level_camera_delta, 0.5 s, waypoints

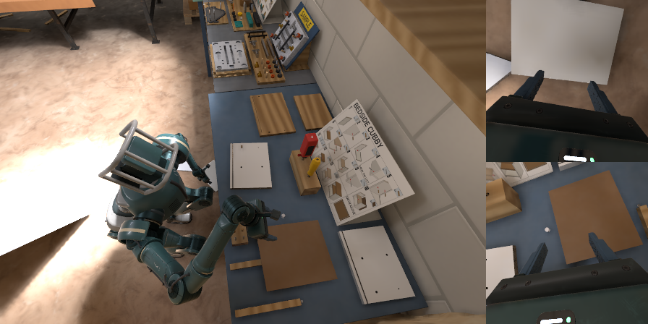R 103 767 228, 57 82 3, 7 -1 -100, 80. L -278 1622 861, 20 95 25, 61 8 -79, 85. Base. Camera 1712, 1 85 53, 100 -1 0

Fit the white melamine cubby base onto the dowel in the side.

L498505505515567515495 B500500500
